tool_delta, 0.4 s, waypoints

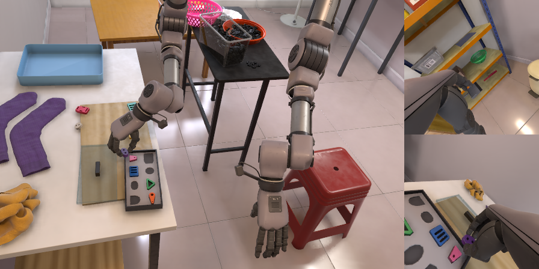R -151 851 774, -4 100 -1, -88 -4 -47, 17, tips 14 30 124, 22 62 126, 5 63 125, -11 41 62, -27 38 56. L 247 812 481, 0 100 0, -8 0 100, 96, tips 15 12 123, 26 -105 124, 5 -106 125, -16 -106 122, -40 -102 103. Base. Camera 916, 8 69 72, 99 -12 0

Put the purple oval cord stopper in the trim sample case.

R604508506497500537485t501505498i500498499m500498499r500500500l500500500 L500500501500500500500 B500500500
